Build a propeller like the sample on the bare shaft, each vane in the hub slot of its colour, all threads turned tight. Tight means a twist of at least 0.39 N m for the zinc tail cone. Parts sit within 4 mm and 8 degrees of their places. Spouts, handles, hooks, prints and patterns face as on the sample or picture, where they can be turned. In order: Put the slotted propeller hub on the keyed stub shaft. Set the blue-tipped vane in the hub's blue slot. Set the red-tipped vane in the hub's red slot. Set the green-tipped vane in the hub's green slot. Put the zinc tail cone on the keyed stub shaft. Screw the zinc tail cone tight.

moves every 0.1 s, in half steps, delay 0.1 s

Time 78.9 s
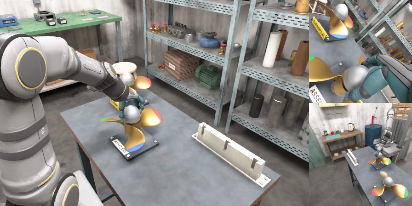C532 R480612410500600499560501580063t513501605i518577606m504577606e450529320

R503498500500434500500
R503498500500434500500
R503498500500434500500
R501498501501432499500
R500500500500418500500
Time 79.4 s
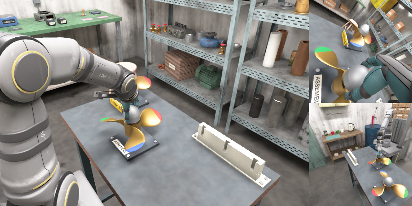C532 R480612410500600499519501598063t513501605i518577606m504577606e452529320

R500498500501394501500
R501498501501372501500e513522597
R503498500504360501500
R501498501503356500500
R503500497501356501500
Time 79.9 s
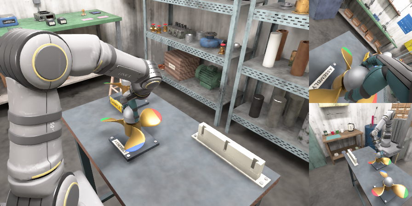C532 R480612410501600499447501585063t513501605i518577606m504577606e455532336

R501500496499358501500t500504500i500496500m500495500
R501500496499358501500e526564587
R503500497499368501500t500504500i500496500m500495500
R501500499499388501500t500504500i500496500m500495500
R501498499499420501500t500501500i500496500m499500500
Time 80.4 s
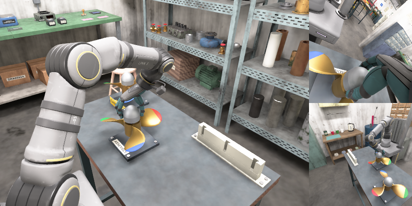C532 R480612410500600501402500481056t513504605i518573606m504573606e461545357

R501498499500456500500t499499500i500496500m500501500
Rt499501500i500501500m500499500
Rt499510500i500495500m500496499
Rt500520499i499489499m500493499
Rt500526497i499485498m500491498
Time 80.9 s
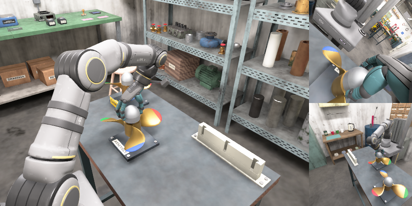C532 R481612410500600500415500448053t514505605i518571606m503571605e462549361

R501498499500516500500
R499498499500544500500i500485498m500491498
R499498499501580501500e494470469
R499498499501610501500
R500498500501630501500
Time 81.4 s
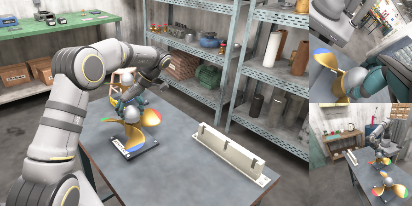C532 R480612410500600500403500477051t513506605i518569605m503570605e462546359

R500498500500640500500
R501498501500642500500
R503498500500642500500
R503498500501642501500
R504500499500642500500
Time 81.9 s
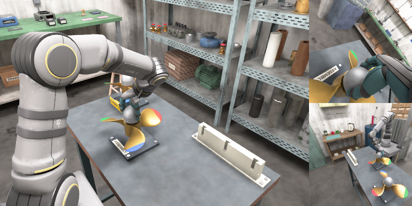C532 R480612410501600500432501574051t513507605i518570605m503571605e456534340

R506500497500628500500
R506498497500602500500
R506498497501580499500t503522497m501489499
R506498497501570499500
R504498499501566499500
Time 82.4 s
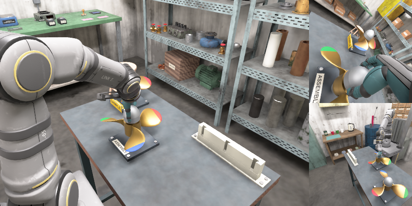C532 R480612411500600500511500599051t514509605i519572605m504573605e452529321

R504500499500564500500
R503500497500564500500t501521497i498482498m500487498
R504500499499566499500
R506500497499570499500
R506498497497588497500
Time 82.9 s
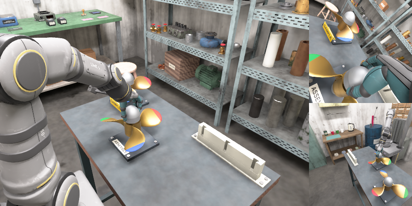C532 R480612411499600500557500582051t515509605i518572605m504572605e450529320

R506498497497610497500
R506498497497630497500
R504498496500640497500e491522600
R506500494499644499500t498521496m500489498
R506500494497644497500
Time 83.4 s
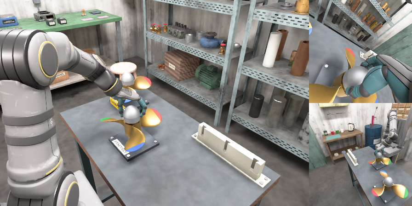C532 R480612411499600501600501507050t517508605i518571605m504571605e450531333

R503498494496644499500
R501498493496642499500
R500498494497626500500t497524497i499485498m500492499
R500498494497604500500t497521498i499488499m500493499
R499498496499546501500t499509500i500495500m500497500
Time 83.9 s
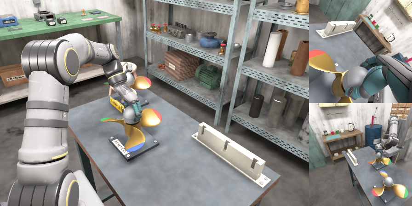C532 R481612411500600500563500422051t516506605i518569605m504570605e450542355

R499498496499482501500t501500500i500501500m500501500
R500498497499422501500t501499500i500502500
R499498499497384500500t500499500i500502500m500502500
R500498500499364499500t499499500i500502500m500503500
R500498500499356499500t499497500i500504500m500505500
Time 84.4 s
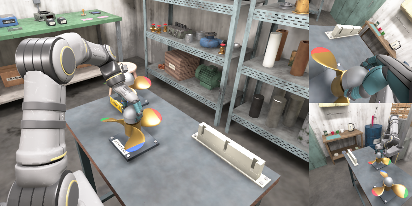C532 R481612410500600500580500440056t517503605i518572605m503571605e449540353

R500498500500356500500t497497500i500504500m500505500
R499500499500358500500t497499500
R499500499500358500500t497500500
R499500499500360500500
R499498499500378500500
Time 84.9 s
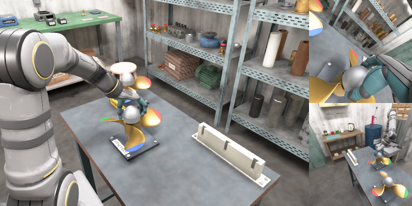C532 R480612410500600499590500544062t514501605i518576606m503577605e449530329

R501498499503404500500
R503498500503424500500
R503500500501432501500
R503498500500434500500
R503498500501434499500
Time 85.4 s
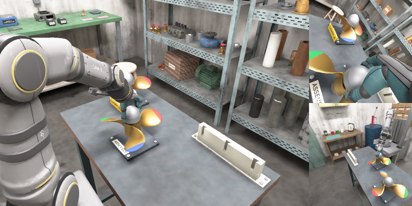C532 R480612410500600500545500589063t513501605i518577605m503577605e451529319

R503498500501436499500
R503498500500436500500
R501498501500428500500
R500500500500404500500
R500498500501380501500
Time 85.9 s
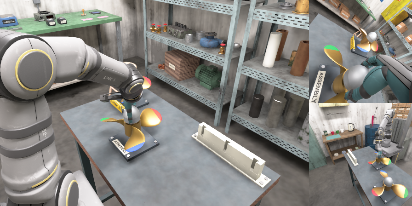C532 R480612410500600499497501600063t513501605i518577605m503577605e452529322

R501498501503364500500e518532610
R503498500503358503500
R501500499501356501500
R501500496500356503500t499503500i500497500m500497500
R501500496499358501500t499505500i500496500m500495500
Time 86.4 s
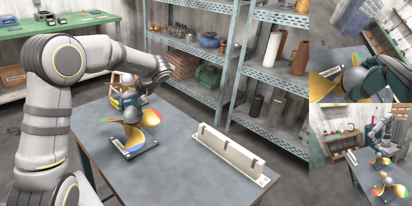C532 R480612410501600501409500542062t513501605i518576605m503577605e457536344

R503500497499362501500i500496500m500495500e520562579
R503500497500380500500t500504500i500496500m500495500
R501500499499404501500t500499500i500495500m500495500
R501498499500442500500t500501500i500499500m500499500
Rt500511500i499495500m500498500
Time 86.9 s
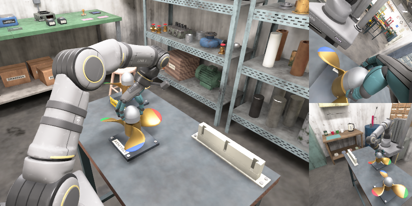C532 R480612410500600500411500453054t513504605i518571605m503571605e461548360

Rt500521498i499490499m500496499
Rt500525497i499486499m500493499
hold
R500498497500506500500t500525496i500484498m501490498
R499498499500532500500
R499500499500564500500t500525496i500485498m501491498
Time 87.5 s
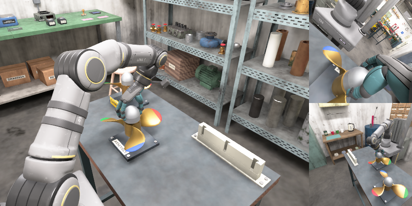C532 R481612410500600500414500449050t513507605i518570606m503571605e461549361

R499500499501600501500
R499498499501624501500e481448439
R500498500500636500500
R500498500500640500500
R501498501500642500500
